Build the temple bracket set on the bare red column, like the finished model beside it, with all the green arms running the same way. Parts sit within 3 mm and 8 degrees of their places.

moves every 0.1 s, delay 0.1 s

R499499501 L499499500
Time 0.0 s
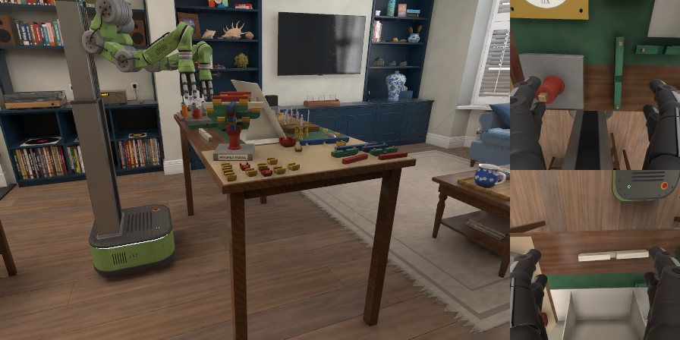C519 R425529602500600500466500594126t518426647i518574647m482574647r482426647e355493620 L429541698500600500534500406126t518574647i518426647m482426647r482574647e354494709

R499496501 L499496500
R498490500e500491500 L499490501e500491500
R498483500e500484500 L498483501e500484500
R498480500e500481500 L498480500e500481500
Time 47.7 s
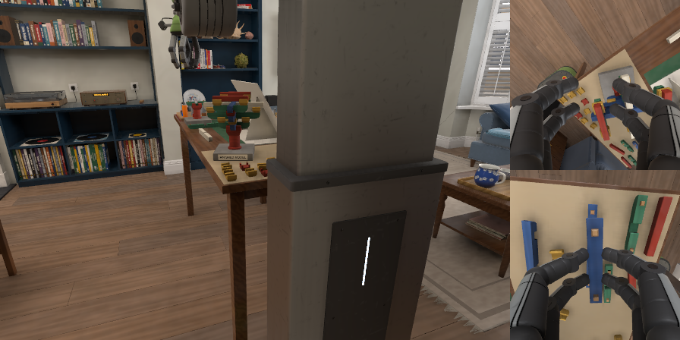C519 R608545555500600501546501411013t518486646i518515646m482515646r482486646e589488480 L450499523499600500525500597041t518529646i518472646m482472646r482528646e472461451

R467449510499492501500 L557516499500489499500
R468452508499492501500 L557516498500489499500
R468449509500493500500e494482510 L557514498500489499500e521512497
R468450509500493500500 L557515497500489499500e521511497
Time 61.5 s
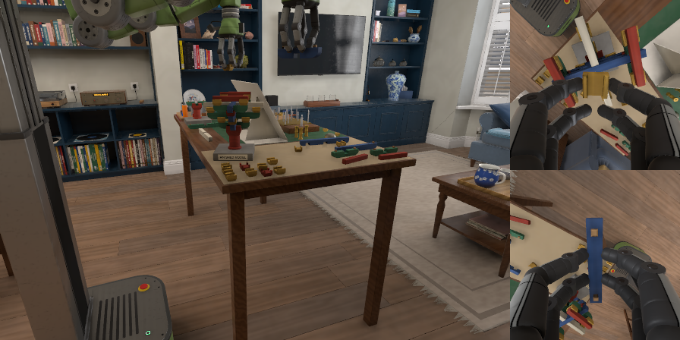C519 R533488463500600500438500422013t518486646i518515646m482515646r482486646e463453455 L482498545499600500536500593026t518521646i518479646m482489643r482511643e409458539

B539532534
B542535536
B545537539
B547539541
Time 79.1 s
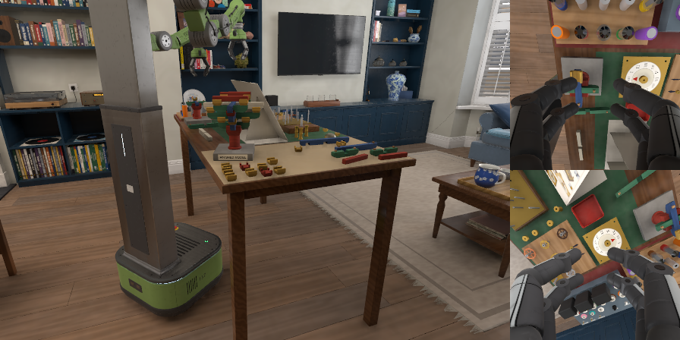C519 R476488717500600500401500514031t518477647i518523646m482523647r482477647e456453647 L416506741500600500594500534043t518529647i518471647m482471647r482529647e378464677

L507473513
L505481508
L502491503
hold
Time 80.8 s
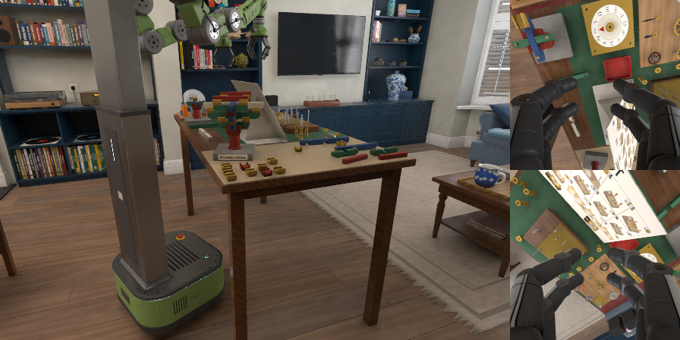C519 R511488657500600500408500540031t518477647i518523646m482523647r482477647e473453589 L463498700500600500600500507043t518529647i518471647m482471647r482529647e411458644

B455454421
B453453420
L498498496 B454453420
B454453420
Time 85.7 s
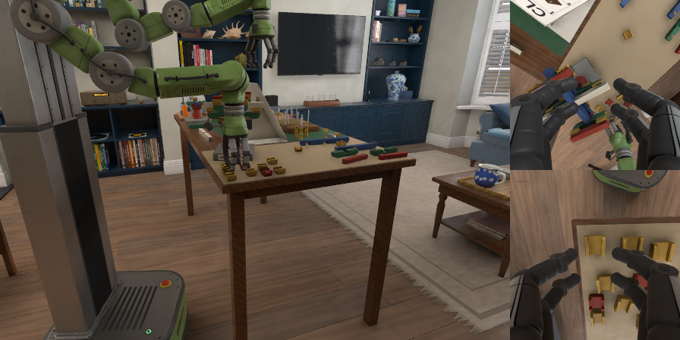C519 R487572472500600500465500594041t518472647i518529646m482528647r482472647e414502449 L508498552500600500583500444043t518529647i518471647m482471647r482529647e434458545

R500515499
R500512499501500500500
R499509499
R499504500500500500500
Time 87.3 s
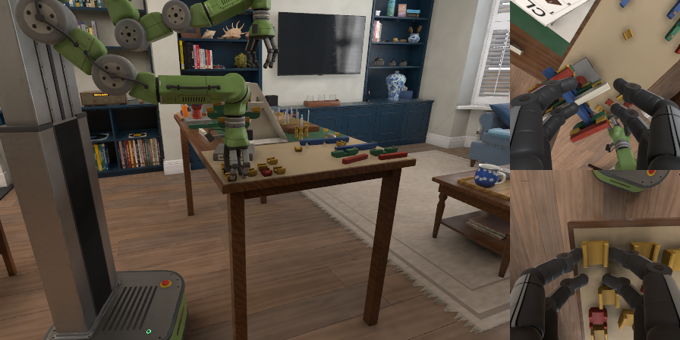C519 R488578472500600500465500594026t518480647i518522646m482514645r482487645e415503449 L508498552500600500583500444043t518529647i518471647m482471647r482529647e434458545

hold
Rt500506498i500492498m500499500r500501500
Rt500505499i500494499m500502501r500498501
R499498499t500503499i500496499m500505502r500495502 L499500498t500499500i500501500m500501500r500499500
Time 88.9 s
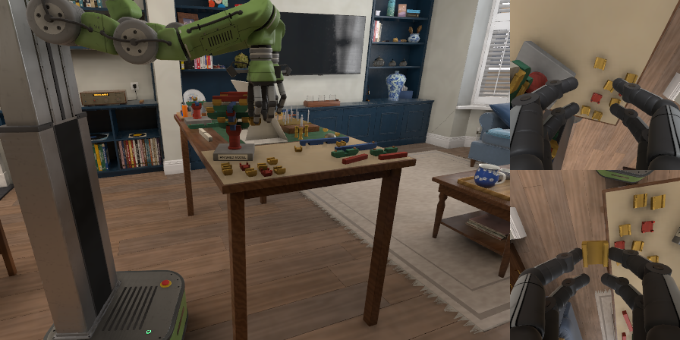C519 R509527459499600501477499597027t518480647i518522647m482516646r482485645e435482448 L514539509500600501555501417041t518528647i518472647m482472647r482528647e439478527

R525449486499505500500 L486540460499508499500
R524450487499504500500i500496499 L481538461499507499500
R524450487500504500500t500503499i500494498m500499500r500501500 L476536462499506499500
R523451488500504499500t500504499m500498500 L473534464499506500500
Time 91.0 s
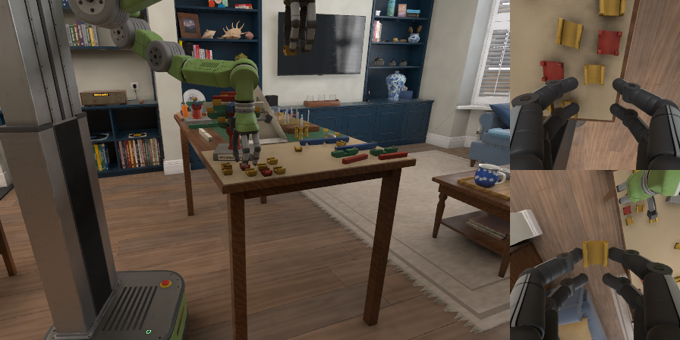C519 R529488448500600501489499599028t518479647i518523647m482517646r482482646e455448444 L495569479500600500540500408041t518528647i518472647m482472647r482528647e428491516

Rm500497500r500504499 L498517502
L499514501
Ri500495499m500499500r500501500 L499512501
R498499501t500503499i500496499m500501500r500498500 L499508501
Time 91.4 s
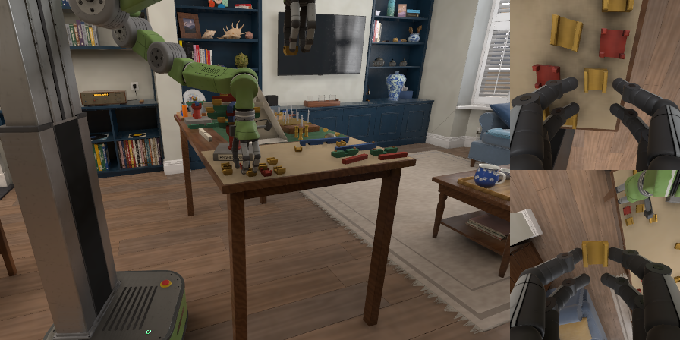C519 R529488448500600501489499599027t518480647i518522647m482514646r482486645e455448444 L495576479500600500540501408041t518528647i518472647m482472647r482528647e430492515

Rt500502499m500502500 L498504501
Ri500497499m500503500 L498501501
Rr500498500
Rm500501500r500499500 Lt500497500i500503500m500503500r500497500
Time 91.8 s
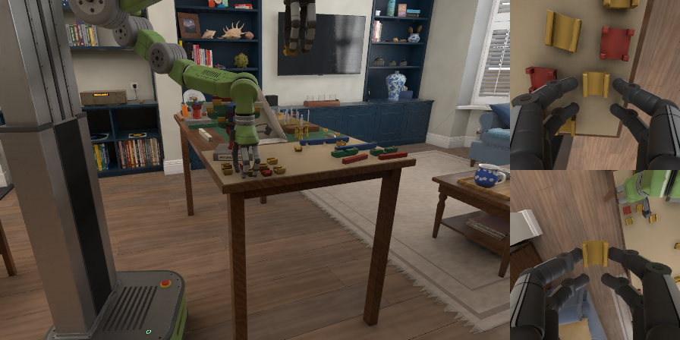C519 R529488448500600501489499599027t518479647i518522647m482516646r482484646e455448444 L495578479500600500540500408041t518528647i518472647m482472647r482528647e430492515

Rt500505499i500494498m500497499r500503499 Lt500495500i500505500m500505500r500495500
Rt500506498i500491497m500494498r500506498 Lt500495500m500505500r500495500
Rt500507498i500490497m500493498r500506498 Lt500495500i500505500m500505500r500495500
Rt500506498m500496499r500504499 Lt500495500i500505500m500505500r500495500
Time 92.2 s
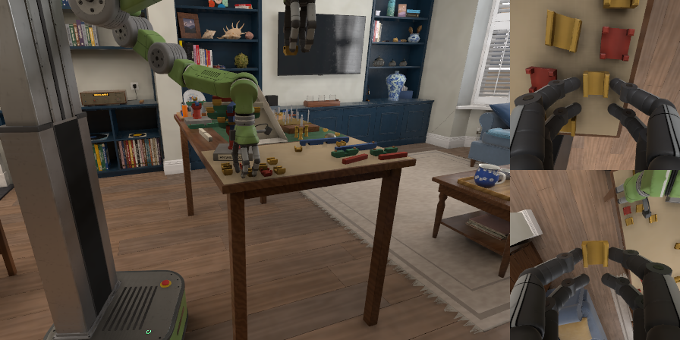C519 R529488448500600501489499599026t518480647i518522646m482513645r482487644e455448444 L495578479500600500540500408032t518524647i518476647m482476647r482524647e430492515

Rt500505498i500492498m500500501r500500501 Lt500498499i500503499m500504499r500496499
Rt500504499i500494499m500503501r500498501 Lt500495498i500508497m500508497r500492497
Rt500503499i500495499m500504501r500496501 Lt500493498i500510497m500509497r500491497
Ri500496499m500504501r500496501 Lt500493498
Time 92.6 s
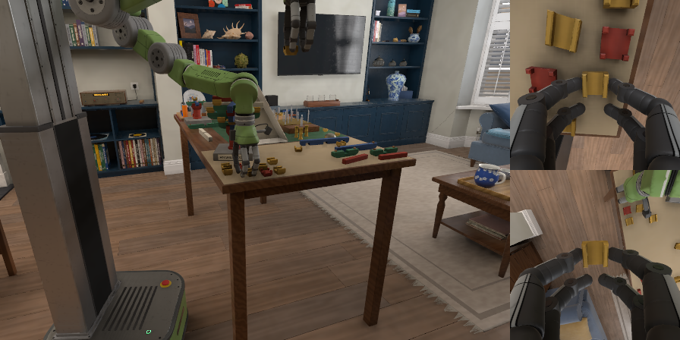C519 R529488448500600501489499599026t518480646i518522647m482513645r482488645e455448444 L495578479500600500540500408027t518521646i518479646m482482645r482518645e430492515

Rt500502500i500497499m500503501 Lt500493498i500509498m500505499r500495499
Rr500498501
Rt500503499i500495499 Li500510497
Rt500503499i500496499
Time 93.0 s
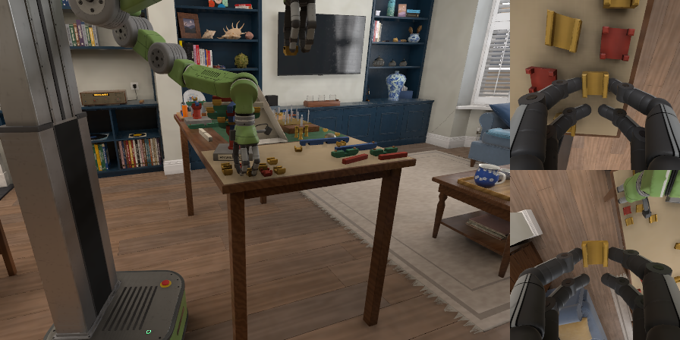C519 R529488448500600501489499599027t518479647i518522647m482516646r482485646e455448444 L495578479500600500540500408026t518521646i518479646m482488644r482512644e430492515

Ri500497499m500501500 L499497501
Rt500502499r500499500 L499490502t500494498i500508497m500499500r500501500
L500481503500499500500i500508498
L501469507500498500500
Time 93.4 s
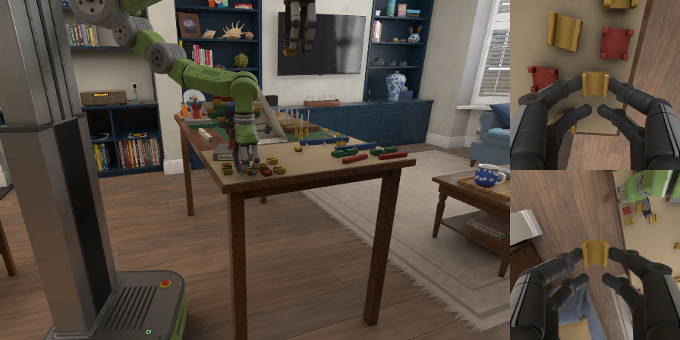C519 R529488448500600501489499599027t518479647i518523647m482516646r482484646e455448444 L495575480500600500540500408026t518521646i518479646m482489644r482511644e429492516

Rt500504499i500494498m500498499r500502499 L502460512500497500500
Rt500506499i500492498m500495499r500505499 L504453517500496500500i500510497
Rt500507498i500491497m500494498r500506498 L505449520500496500500
Ri500491498 L506448520500495500500m500501500r500499500
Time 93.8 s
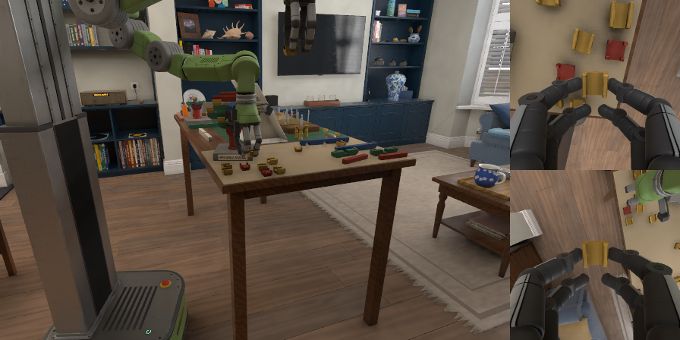C519 R529488448500600501489499599026t518480647i518522646m482514645r482486645e455448444 L497558485501600500544500410026t518520646i518479646m482488644r482512644e427489520

Rt500505499i500492499m500499500r500501500 L506448521500495501500t500493498
Rt500503499i500494499m500503501r500498501 L506447522500495501500
Ri500495499r500496502 L506448522501495501500
Rt500502499i500496499m500504501r500496501 L506447522501495501500
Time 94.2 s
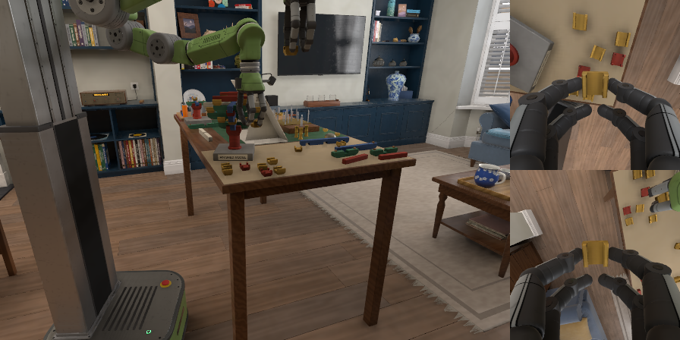C519 R529488448500600501489499599026t518480647i518522647m482513645r482488645e455448444 L500535494501600499551499414026t518520646i518479646m482489644r482511644e428481523

Ri500497499m500503501 L506447521500495501500t500494498i500509497m500499500r500501500
Rm500503501r500497500 L506448522500495500500t500495499i500508498
L506450522501495500500m500498501r500502501
Ri500497499 L505457519501495501500
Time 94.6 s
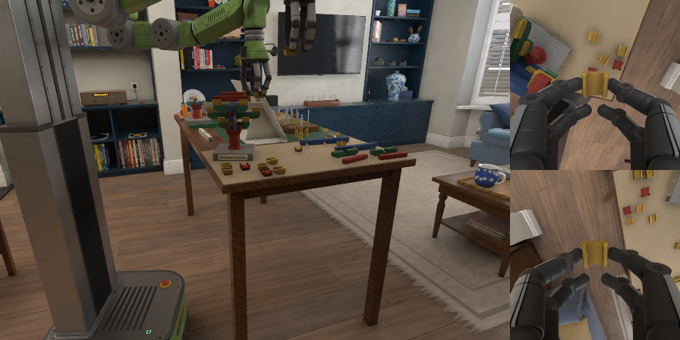C519 R529488448500600501489499599027t518479647i518522647m482516646r482484646e455448444 L503513503501600499557499418026t518521646i518479646m482488644r482512644e432469526

Rt500503499i500496499m500499500r500501500 L504463515500496501500
Rt500504499i500494498m500498499r500503499 L503473511t500495498i500507498m500499500r500501500
Ri500493498m500497499 L501481508501498500500t500496499i500506499m500498501r500502501
L499490504i500505499m500497501r500503501
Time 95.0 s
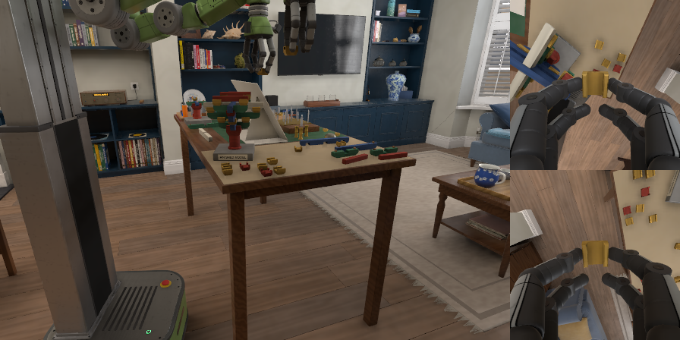C519 R529488448500600501489499599027t518480647i518522647m482516646r482485645e455448444 L506499508500600499561500421026t518521647i518479646m482487644r482513644e434460527

Ri500494499m500499500r500501500 L499496501500500500500
Ri500495499
Rm500501500r500499501 Lt500497499
Rt500503500i500496499 Li500505499
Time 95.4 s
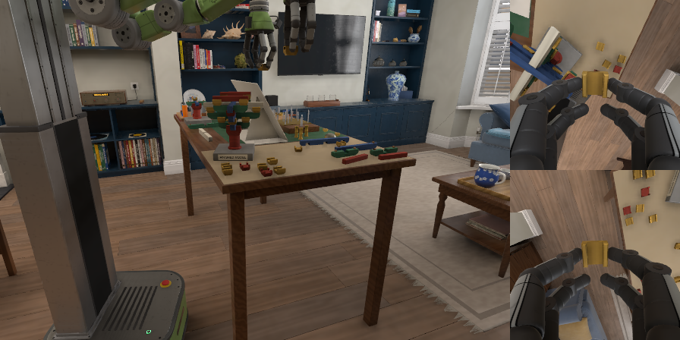C519 R529488448500600501489499599027t518479647i518522647m482514645r482486645e455448444 L506498509500600500562500421027t518521647i518478647m482484645r482516645e434459527

Ri500497499m500502501r500498501 Lm500499500r500501500
Rt500502499m500502501 L498500500
Rt500502499m500502501r500498500
Ri500497499 Lt500496498i500506498m500501499r500499499
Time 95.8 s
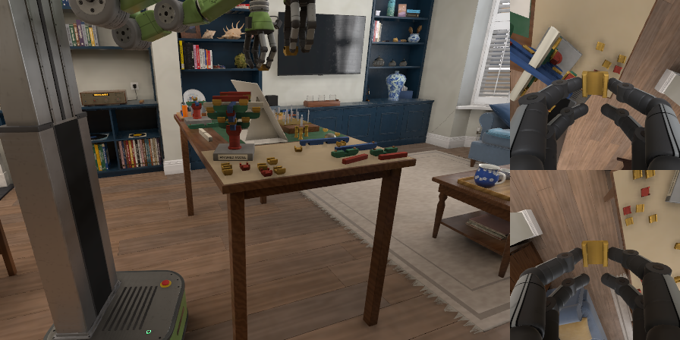C519 R529488448500600501489499599027t518479647i518522647m482516646r482484646e455448444 L506498509500600500562500421027t518521647i518478647m482484645r482516645e434459527

Ri500498499m500502500 Lt500494498i500508498m500504499r500496499
L498500501i500509497
Ri500497499m500501500 Lt500492498i500511497m500505499r500495499
Rt500504499i500495499m500498499r500502500 Lm500504499r500496499 B501501502
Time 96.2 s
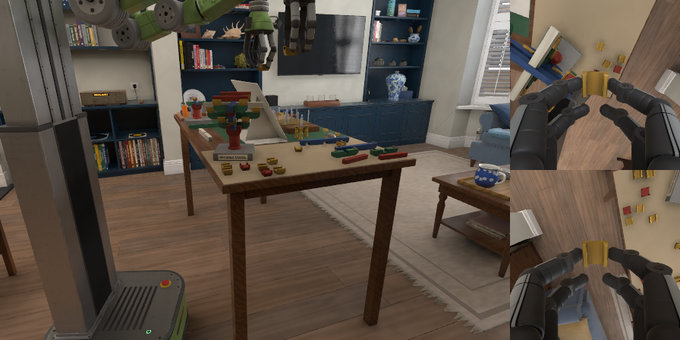C519 R529488448500600501489499599028t518479647i518523646m482518646r482483646e455448444 L506498509500600500562500421026t518520646i518479647m482487644r482513644e434459527

Rt500505499i500493499m500496499r500504499 Lt500493498i500510497m500502499r500498499 B503505509
Ri500493498m500495499 L499499501t500495499i500508498m500499501r500501501 B507512519
Rm500497499 Lt500496499i500507498m500496501r500504501 B511518529
Rt500503499i500495499m500501500r500499500 Lt500497499i500505499m500495502r500505502 B514524538
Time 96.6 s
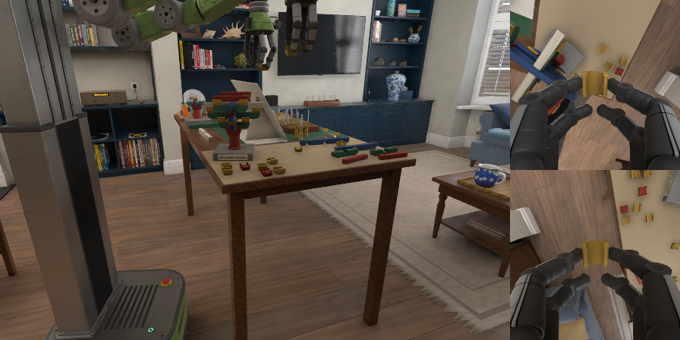C519 R532488456500600501486499599026t518480647i518522647m482514645r482486645e460448454 L506498516500600500565500424026t518520647i518479647m482489644r482511644e435459535

Ri500496499r500498501 Lt500497499i500504499m500495501r500505501 B517530547
Rt500503499i500497499m500503501r500497501 Li500503499m500496501r500504501 B520536554
R497499502499500500500t500502499i500497499 Lt500498500 B522540561
Rm500502501 Lt500497499i500505499m500499500r500501500 B523543568
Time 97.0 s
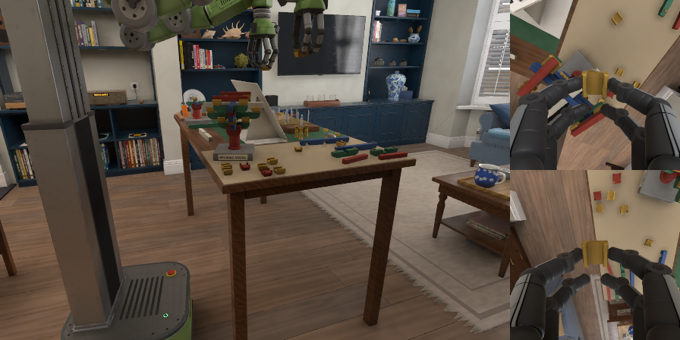C519 R543488497500600501471499596027t518480647i518522647m482516645r482484646e472448485 L508498552500600500575500434027t518521647i518478647m482484646r482516646e434459561

Rr500498500 Lt500495498i500507498m500502499r500498499 B525546573
Ri500498499 Lt500495498m500503499r500497499 B526549577
R497498501i500497499r500500501 Li500508498 B527551579
Rt500504499i500495499m500498500r500502500 Lt500494498i500510497m500504499r500496499 B527552580
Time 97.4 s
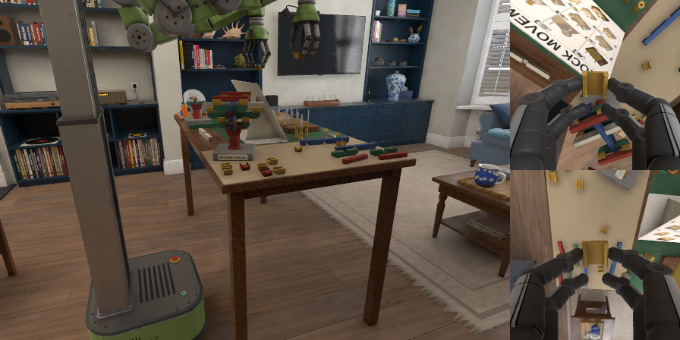C519 R546488556500600500451500587027t518479647i518523646m482517646r482483646e479448530 L500498603500600500588500452027t518520646i518478647m482485645r482515645e425459596

Rt500505499i500493499m500497499r500504499 Lr500496499 B528553581
Lr500497499 B527551580
Rt500503499i500495499m500499499r500501499 Li500509498r500499500 B526550578
Ri500496499m500501500r500499500 Lt500495499i500507498m500499501r500502501 B525547574
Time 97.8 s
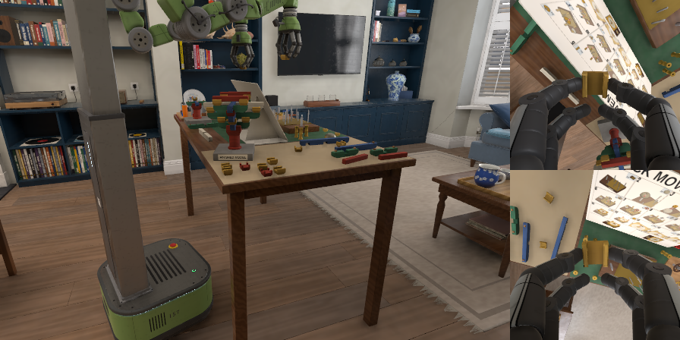C519 R536488614500600500433500575026t518480647i518522647m482515646r482486645e478448568 L482498650500600500596500472026t518520646i518479647m482488644r482512644e412459622

Rt500502499m500502501r500498501 Lt500496499m500498501r500503501 B524544569
Ri500497499r500498501 Li500506498m500497501r500503501 B522540563
Rm500502501r500498501 Lt500497499i500505499m500497501r500503501 B519536556
Li500504499m500496501r500503501 B517530548
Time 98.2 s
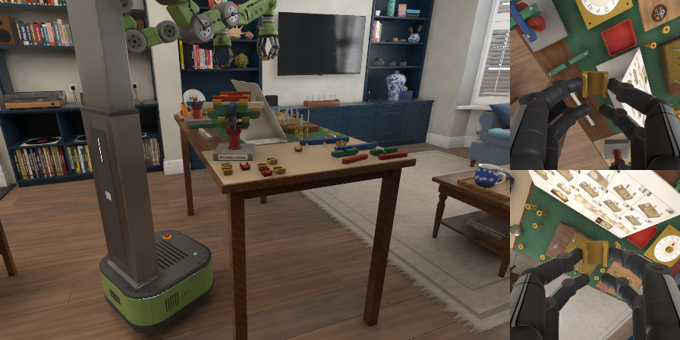C519 R511488672500600499418500557027t518479647i518522647m482516646r482484646e464448617 L450498694500600500600500495026t518521647i518479647m482486645r482514645e387459654

Ri500497499 Lr500503501 B514525539
Rt500502500m500501500r500499500 B512519531
Li500505499m500501500r500500499 B508513521
Lt500496499i500506498m500502499r500498499 B504507511
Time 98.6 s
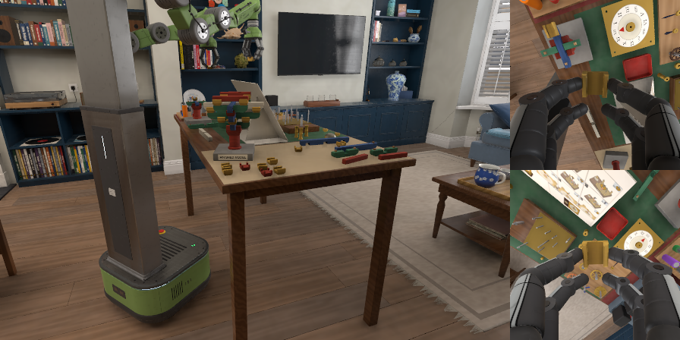C519 R495488698500600499412500548027t518479647i518523647m482517646r482483646e456448635 L432498713501600500600499506027t518521647i518478647m482483646r482517646e376459664

Rr500499500 Lt500495499i500507498m500503499r500497499
Rt500502499i500498499 Li500508498
Ri500498500
Li500507498
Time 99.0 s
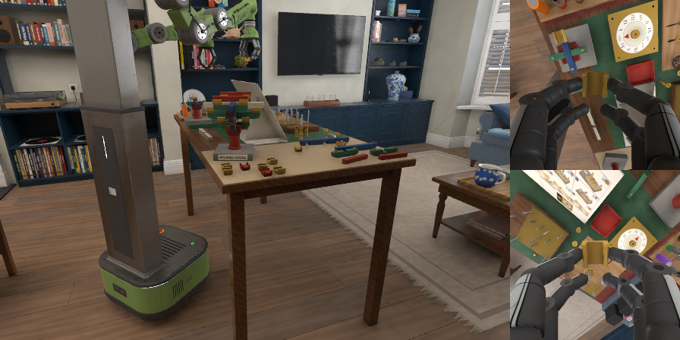C519 R494488699500600500412500547027t518479647i518523647m482517646r482482646e455448636 L430498714500600500600500507026t518521647i518479647m482485645r482514645e375459664

Lt500496499i500505499m500499501r500501501
Ri500495499m500499500r500502500 Lt500497499i500504499m500498501r500503501
Li500503499m500497501
Lt500498499
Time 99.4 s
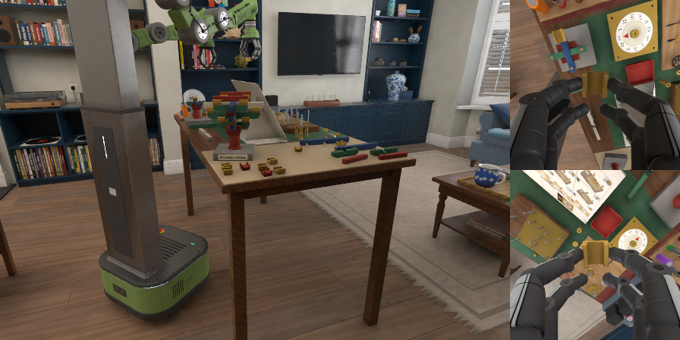C519 R494488700500600500412500547027t518479647i518523647m482517646r482483646e456448636 L430498714500600500600500507027t518521647i518478647m482485646r482516646e375459665

Ri500497499r500500499 Li500503499m500498500r500502500
Rm500501500r500499500 Lm500498500
R493503499500498500500 L493501500500498500500t500496499i500505499m500501500r500499500
R483509502500495500500 L483505504500496500500t500494499i500509498m500505499r500495499
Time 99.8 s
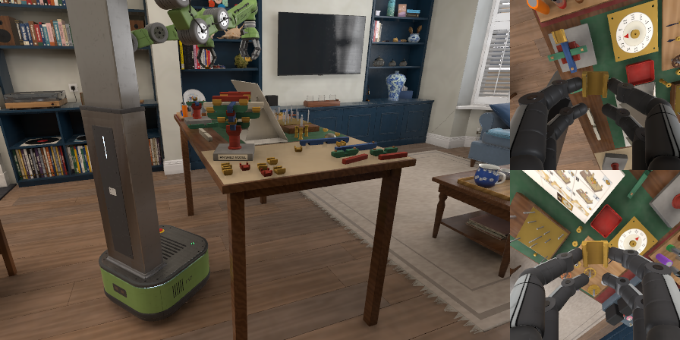C519 R494488699500600500411500546027t518479647i518522647m482517646r482484646e455448636 L430498714500600500600500508027t518521647i518478647m482482646r482518646e375459664

R469517505500492500500 L469509509500493500500t500492498i500511497m500507498r500493498
R457524506500489500500i500496499m500499500r500501500 L456514512500490500500t500493498i500510497r500495498
R449528507500487500500 L449516513500488500500t500495499i500507498m500501500r500499500
R447529507500486500500 L446516513500487500500t500496499i500506498m500497501r500503501
